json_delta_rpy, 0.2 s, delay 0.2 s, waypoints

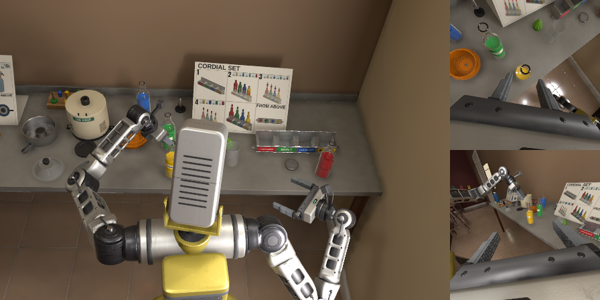R 249 -324 299, 65 75 -16, 76 -64 7, 110. L 571 65 242, 30 -40 -87, -80 -60 0, 50. Base. Camera -683 67 1588, 65 -12 -75, -11 -99 6

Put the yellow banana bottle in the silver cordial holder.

{"left": {"position": {"x": 7.3, "y": -8.4, "z": -15.2}, "rotation": {"roll": -0.3, "pitch": -0.3, "yaw": -1.0}}}
